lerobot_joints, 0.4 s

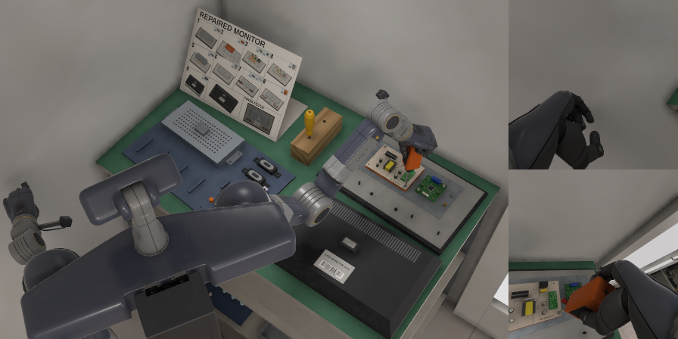R joints 67 54 7 71 -22 -89 23, 226 -770 206, 1 -3 -100, -21 -98 2, 35, tips 14 20 124, 24 70 125, 6 71 125, -10 43 56, -22 42 50. L joints 32 2 -13 125 22 -58 -18, 499 271 209, 57 0 -82, -82 0 -57, 6, tips 17 -32 107, 18 -62 108, 6 -43 74, -10 -40 66, -21 -39 59. Torso joints 618. Base. Camera -641 1 1643, 56 -19 -81, -38 -93 -5
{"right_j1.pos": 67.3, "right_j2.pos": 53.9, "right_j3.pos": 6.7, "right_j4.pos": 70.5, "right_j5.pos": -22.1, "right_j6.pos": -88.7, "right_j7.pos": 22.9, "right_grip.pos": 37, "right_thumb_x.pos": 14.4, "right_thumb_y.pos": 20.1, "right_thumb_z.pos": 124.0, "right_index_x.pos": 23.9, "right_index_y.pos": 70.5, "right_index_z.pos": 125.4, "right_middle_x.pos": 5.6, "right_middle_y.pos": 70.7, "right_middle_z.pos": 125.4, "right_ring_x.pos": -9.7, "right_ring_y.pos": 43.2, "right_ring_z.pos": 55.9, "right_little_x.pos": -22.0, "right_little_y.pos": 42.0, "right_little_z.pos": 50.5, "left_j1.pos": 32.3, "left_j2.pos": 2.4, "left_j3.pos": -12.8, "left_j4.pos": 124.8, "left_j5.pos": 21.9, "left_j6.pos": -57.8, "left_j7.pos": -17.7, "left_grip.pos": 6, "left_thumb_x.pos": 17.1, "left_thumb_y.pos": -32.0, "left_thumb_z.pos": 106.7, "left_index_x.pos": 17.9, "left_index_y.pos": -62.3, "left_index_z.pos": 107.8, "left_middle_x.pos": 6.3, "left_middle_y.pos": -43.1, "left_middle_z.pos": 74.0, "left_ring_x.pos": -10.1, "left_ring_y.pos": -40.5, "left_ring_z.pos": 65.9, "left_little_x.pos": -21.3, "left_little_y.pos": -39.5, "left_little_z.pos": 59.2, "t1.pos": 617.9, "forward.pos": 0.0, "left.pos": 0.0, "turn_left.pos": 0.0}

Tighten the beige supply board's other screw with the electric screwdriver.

{"right_j1.pos": 67.3, "right_j2.pos": 53.0, "right_j3.pos": 6.8, "right_j4.pos": 69.8, "right_j5.pos": -22.1, "right_j6.pos": -87.9, "right_j7.pos": 23.2, "right_grip.pos": 21, "right_thumb_x.pos": 18.0, "right_thumb_y.pos": 59.0, "right_thumb_z.pos": 109.4, "right_index_x.pos": 21.5, "right_index_y.pos": 49.8, "right_index_z.pos": 119.2, "right_middle_x.pos": 5.0, "right_middle_y.pos": 52.0, "right_middle_z.pos": 118.2, "right_ring_x.pos": -9.8, "right_ring_y.pos": 43.2, "right_ring_z.pos": 56.0, "right_little_x.pos": -21.7, "right_little_y.pos": 42.0, "right_little_z.pos": 50.4, "left_j1.pos": 32.1, "left_j2.pos": 2.5, "left_j3.pos": -12.9, "left_j4.pos": 124.9, "left_j5.pos": 21.5, "left_j6.pos": -57.9, "left_j7.pos": -17.4, "left_grip.pos": 6, "left_thumb_x.pos": 17.1, "left_thumb_y.pos": -32.0, "left_thumb_z.pos": 106.7, "left_index_x.pos": 17.9, "left_index_y.pos": -62.3, "left_index_z.pos": 107.8, "left_middle_x.pos": 6.3, "left_middle_y.pos": -43.1, "left_middle_z.pos": 74.0, "left_ring_x.pos": -10.1, "left_ring_y.pos": -40.5, "left_ring_z.pos": 65.9, "left_little_x.pos": -21.3, "left_little_y.pos": -39.5, "left_little_z.pos": 59.2, "t1.pos": 617.4, "forward.pos": 0.0, "left.pos": 0.0, "turn_left.pos": 0.0}
